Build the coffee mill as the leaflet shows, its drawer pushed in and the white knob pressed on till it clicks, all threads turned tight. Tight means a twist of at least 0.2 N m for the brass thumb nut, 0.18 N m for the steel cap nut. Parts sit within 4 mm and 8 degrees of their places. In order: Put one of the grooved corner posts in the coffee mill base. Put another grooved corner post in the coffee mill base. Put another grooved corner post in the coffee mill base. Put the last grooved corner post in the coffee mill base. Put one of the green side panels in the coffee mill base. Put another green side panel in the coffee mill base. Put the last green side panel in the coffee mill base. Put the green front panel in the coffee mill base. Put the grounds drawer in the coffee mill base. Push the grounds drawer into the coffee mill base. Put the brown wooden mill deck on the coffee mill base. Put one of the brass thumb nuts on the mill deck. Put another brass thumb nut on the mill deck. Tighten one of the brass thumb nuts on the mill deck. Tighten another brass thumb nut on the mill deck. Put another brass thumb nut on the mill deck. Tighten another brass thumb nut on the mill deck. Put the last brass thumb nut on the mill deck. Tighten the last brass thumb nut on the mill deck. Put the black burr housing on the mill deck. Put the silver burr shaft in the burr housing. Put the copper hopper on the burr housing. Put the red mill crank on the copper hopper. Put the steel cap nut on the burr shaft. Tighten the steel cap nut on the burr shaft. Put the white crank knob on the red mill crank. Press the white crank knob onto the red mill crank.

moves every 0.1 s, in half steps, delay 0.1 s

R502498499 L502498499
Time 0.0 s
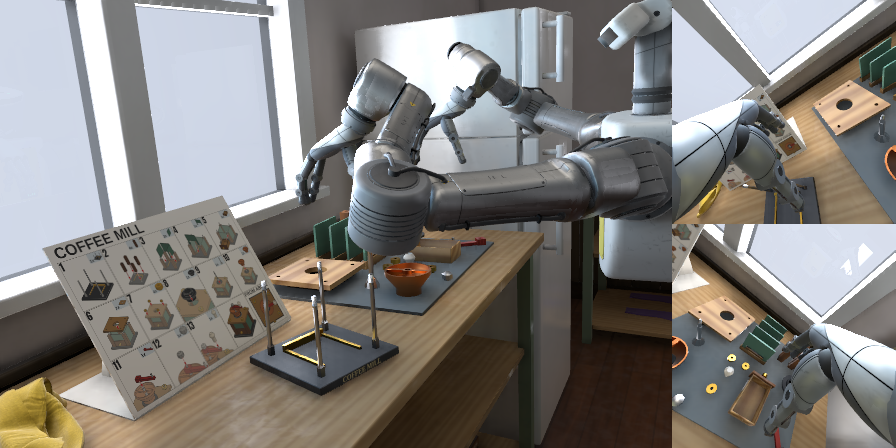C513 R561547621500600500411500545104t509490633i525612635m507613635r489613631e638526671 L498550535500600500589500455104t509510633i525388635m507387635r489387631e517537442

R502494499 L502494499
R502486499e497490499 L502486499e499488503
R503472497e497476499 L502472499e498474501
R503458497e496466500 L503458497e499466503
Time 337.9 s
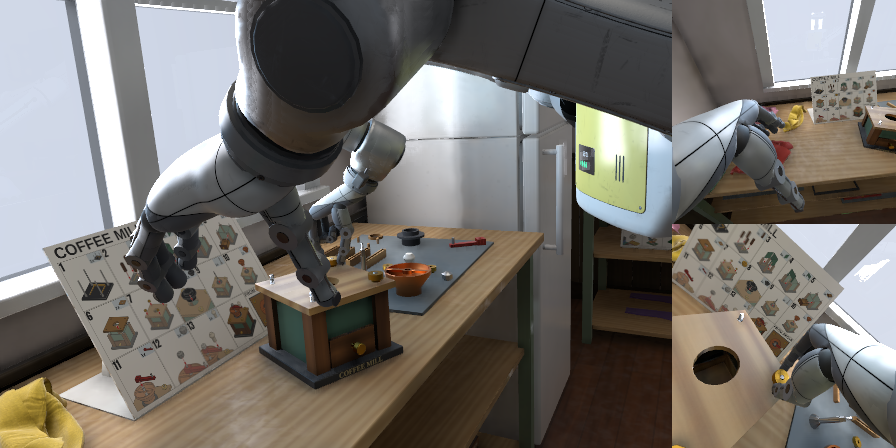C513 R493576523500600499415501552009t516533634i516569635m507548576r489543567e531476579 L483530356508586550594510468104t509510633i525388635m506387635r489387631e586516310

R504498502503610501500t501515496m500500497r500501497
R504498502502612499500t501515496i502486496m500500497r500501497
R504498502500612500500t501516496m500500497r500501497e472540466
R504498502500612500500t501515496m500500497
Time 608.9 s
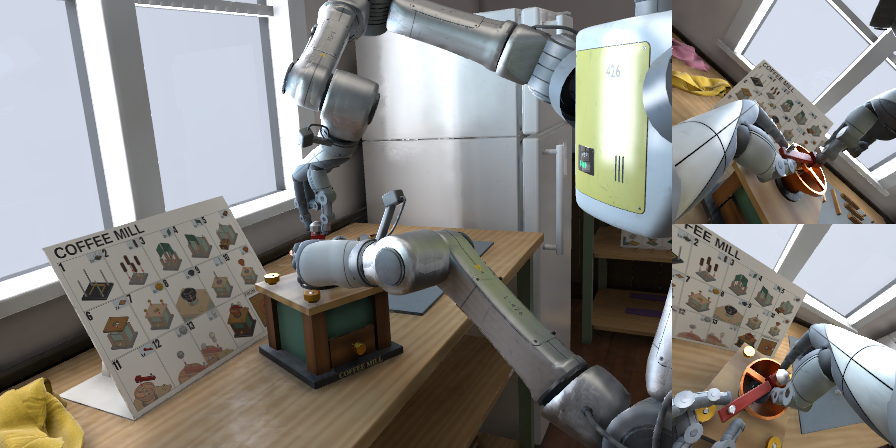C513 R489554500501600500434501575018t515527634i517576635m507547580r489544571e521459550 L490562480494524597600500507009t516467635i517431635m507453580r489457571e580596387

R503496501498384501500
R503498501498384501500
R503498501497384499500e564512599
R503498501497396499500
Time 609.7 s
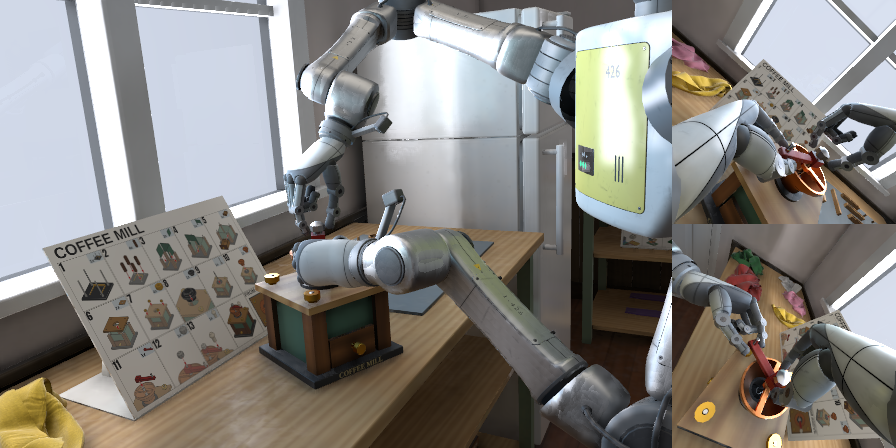C513 R489554500500600502419501442018t515526634i517576635m507547580r489544571e541460582 L490562481494524597600500507009t516467635i517431635m507453580r489457571e580596387

R502500499497498499500
hold
R503498498
hold
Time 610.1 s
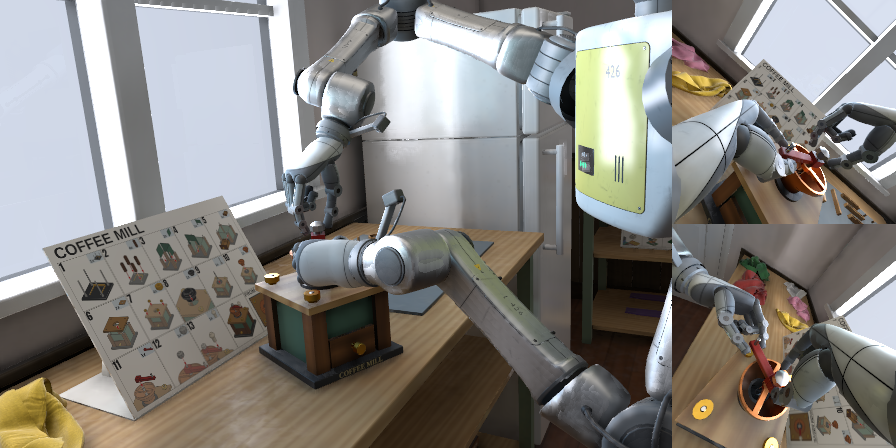C513 R489554500500600500420500440018t515526634i517576635m507547580r489544571e542461583 L490562481494524597600500507009t516467635i517431635m507453580r489457571e580596387

hold
hold
R503500498
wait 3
Rt501503500i500497500
Rt501504500i500496500
Ri500496500
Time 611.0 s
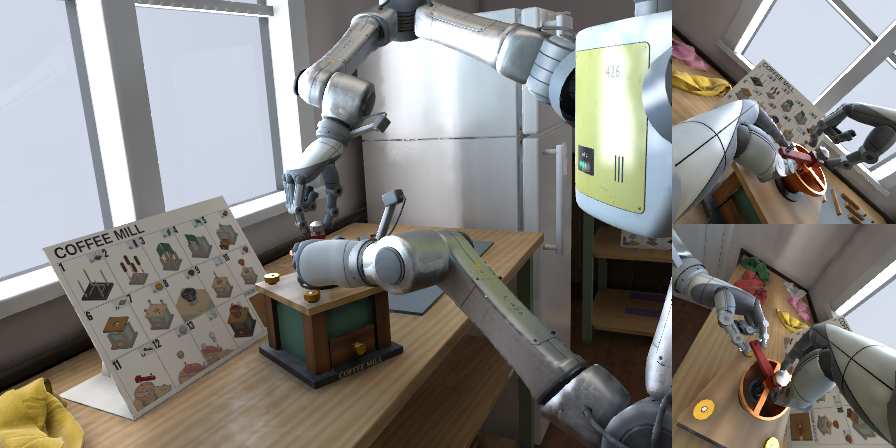C513 R489554500500600500420500440017t515527634i517575635m507547580r489544571e542461583 L490562481494524597600500507009t516467635i517431635m507453580r489457571e580596387

Rt501503500i500496500
Rt501503500i500496500
Ri500495500
Rt500498500i500498500
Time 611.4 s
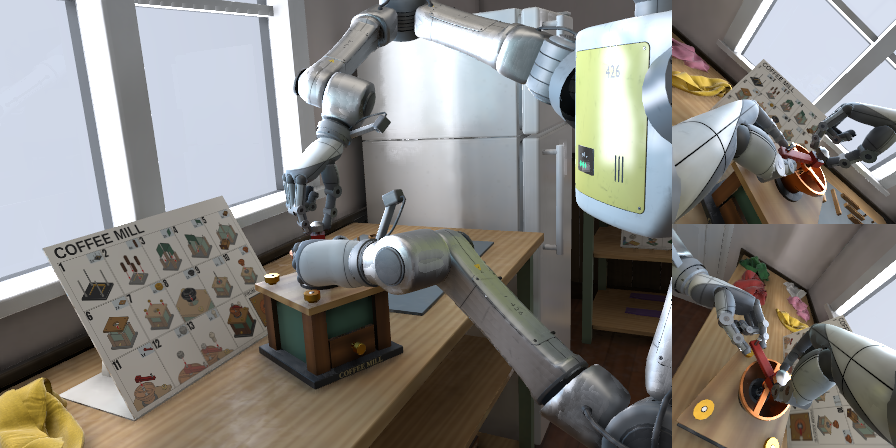C513 R489554500500600500420500440011t515531634i517570636m507547580r489544571e542461583 L490562481494524597600500507009t516467635i517431635m507453580r489457571e580596387

Rt500504499i500495498r500500499
Rt501510498i501491497m500500497r500500497
Rt501515496i502487496
R503500498502518499500t501514496m500500496r500500497e491508497
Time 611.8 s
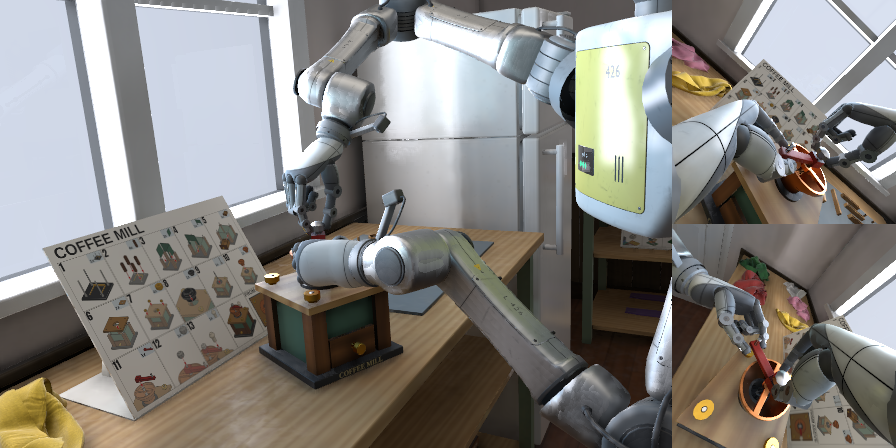C513 R489554500500600500420500440010t515531634i517568635m507547579r489544570e542461583 L490562480494524597600500507009t516467635i517431635m507453580r489457571e580596387

R506500498502548499500t501514496m500500497r500500497
R506498498501578502500t501513496i502487496m500500497r500500497
R503498498501600502500t501513496m500500497r500500497
R501498497501614502500t501513496m500500497r500501497
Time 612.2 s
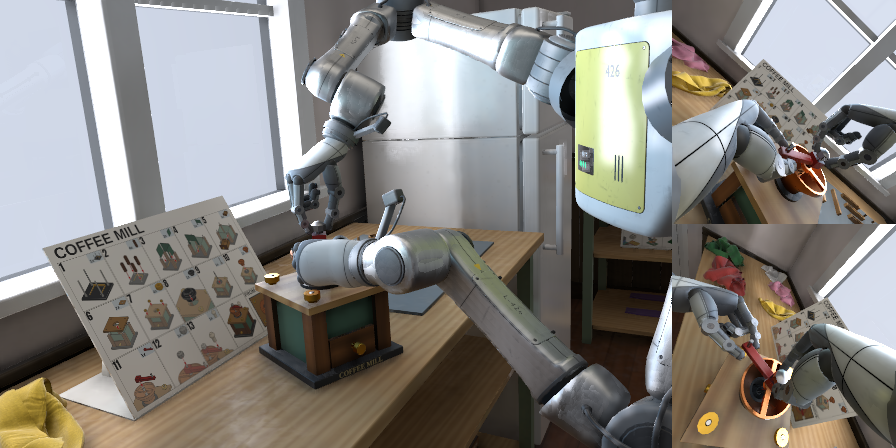C513 R490555501501600500405501468008t516533634i517568635m507547575r489544566e539461580 L490562481494524597600500507009t516467635i517431635m507453580r489457571e580596387

R501498497503620501500t501513497m500500497r500501497
R502498496504622502500t501513497m500500497r500501497e430504388
R504498495504620499500t501513496m500500497e441506390
R505498497504620499500t501513496m500501497r500501498e453510401
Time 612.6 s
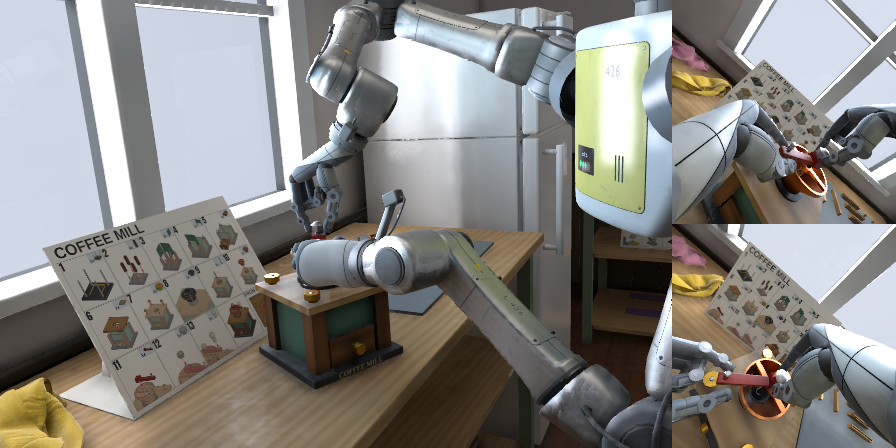C513 R489555500500600499414501551008t516533634i517568635m507547571r489545562e525461562 L490562480494524597600500507009t516467635i516431635m507453580r489457571e580596387

R503498498503620501500t501513496
R502498499503622501500t501513496m500501499r500501499
R502498499502622499500t501513496
R502498499502620499500t501513496
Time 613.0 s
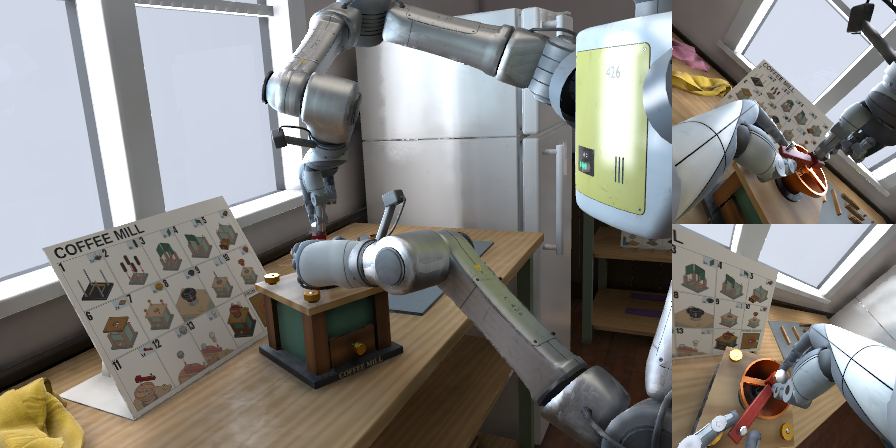C513 R489555500500600500486500599009t516533634i517568635m507548568r489546560e517466546 L490562480494524597600500507009t516467635i516431635m507453580r489457571e580596387

R503498501500620500500t501513496
R503498501500620500500t501513496
R503498501500620500500t501513496 Li500501501
R503498501500620500500t501513496
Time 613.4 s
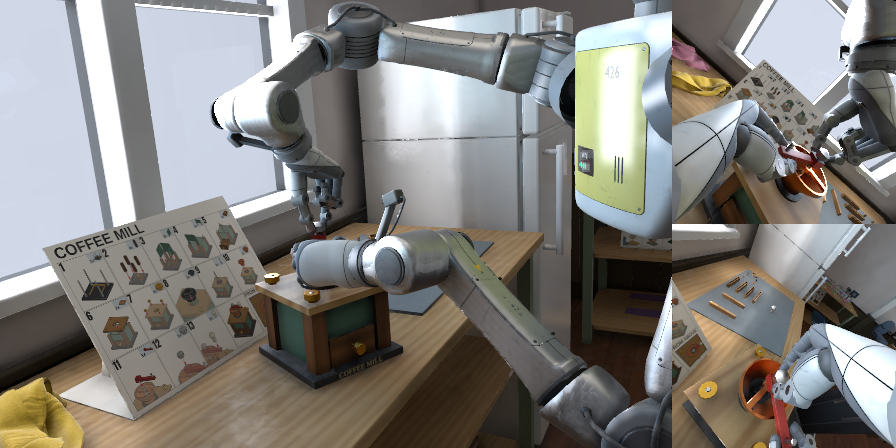C513 R489555500500600500568500573009t516533634i517568635m507548568r489546560e514475546 L490562480494524597600500507009t516467635i516431635m507453580r489457571e580596387

R503496501498620501500t501513496
R503496501498620501500t501513496e523518571
R503498501498620501500t501513496 Li500501499
R503498501498620501500t501513496
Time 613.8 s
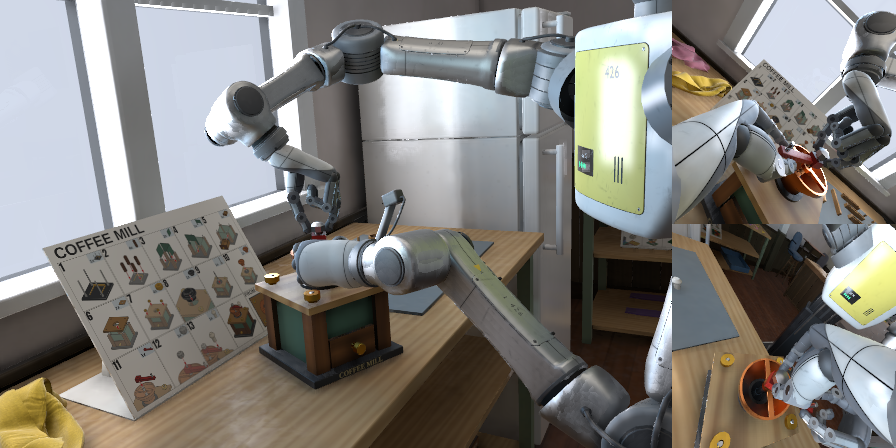C513 R489555500500600501600500494009t516533634i517568635m507548568r489546560e517481558 L490562480494524597600500507009t516467635i516431636m507453580r489457571e580596387

R501496502497622499500t501513496
R500498500497622502500t501513496e563488590
R502498499497620502500t501513496
R502496499498620501500t501513496
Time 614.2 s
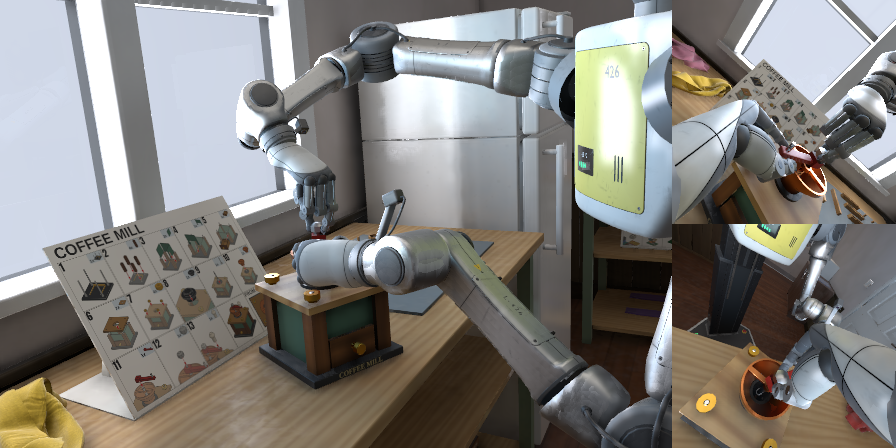C513 R489555500500600502558501419009t516533634i517568635m507548568r489546560e527480576 L490562481494524597600500507009t516467635i517432635m507453580r489457571e580596387

R502496499498622501500t501513496
R502496499498602504500t501513496
R503496498497556502500t501513496 Li499500500
Rt501513496
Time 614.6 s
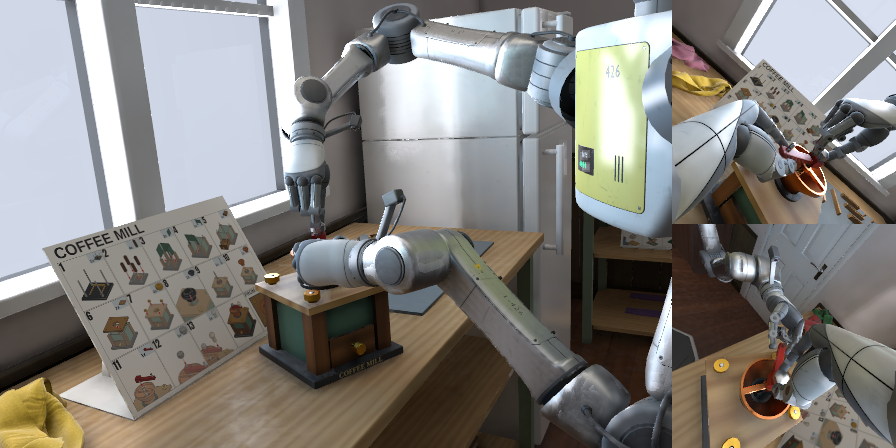C513 R489555500501600501479501402009t516533633i517568635m507548568r489546560e540471587 L490562481494524597600500507009t516467635i517432635m507453580r489457571e580596387

Rt501513496
R502496499t501513496
Rt501513497
Rt501513496 Li500499500
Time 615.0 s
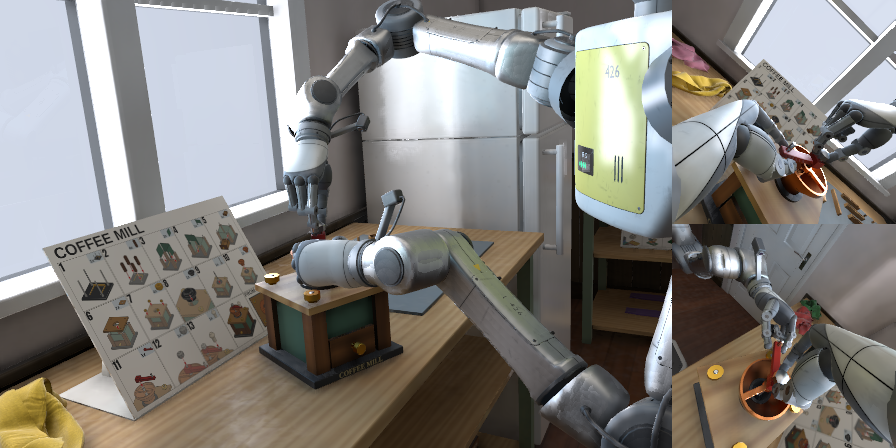C513 R489555500501600500471500404009t516533633i517568635m507548568r489546560e541469587 L490562481494524597600500507009t516467635i516432636m507453580r489457571e580596387

Rt501513496 Li500499500
Rt501513496 Li500500499
Rt501513496 Li500501500
Rt501513496
Rt501513496
Rt501511497i501489497
Rt500505499i500495499
Rt500499500i500501500
R502498499501490502500
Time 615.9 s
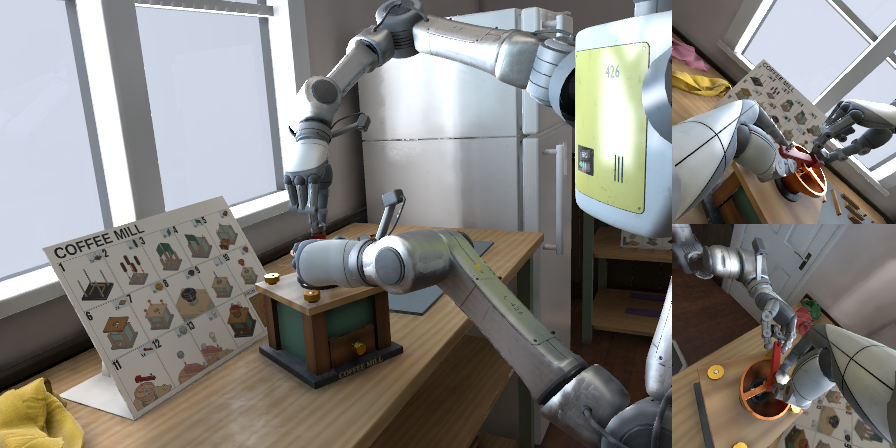C513 R489555500501600500471500404009t516533634i517568635m507548568r489546560e541469587 L490562481494524597600500507009t516467635i516431636m507453580r489457571e580596387

R503498498501478502500
R503498498500444500500t500499500i500501500
R502498499500406500500t499498500i500502500e453552473
R501500497499386498500t499497500i500503500
